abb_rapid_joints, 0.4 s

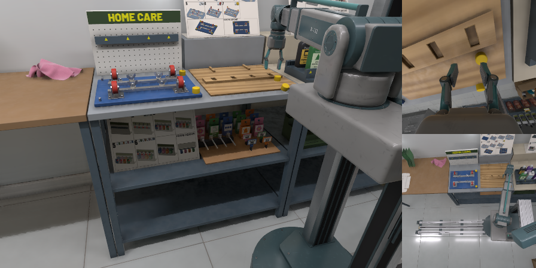R joints 101 91 83 83 1 -91 5, -69 -613 876, 1 0 -100, -96 27 -1, 48. Torso joints 604. Base. Camera 583 512 1202, -23 -84 -49, -97 25 1
MoveAbsJ [101.2,90.9,82.7,82.7,0.7,-91.1,4.7], vmax, fine, tool0;
g_MoveTo 47.7;
Set_torso [603.7];
Set_base [0.0,0.0,0.0];

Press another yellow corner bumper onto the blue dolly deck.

MoveAbsJ [104.0,88.9,81.1,81.1,0.2,-89.0,1.1], vmax, fine, tool0;
Set_base [-0.1,0.0,0.0];
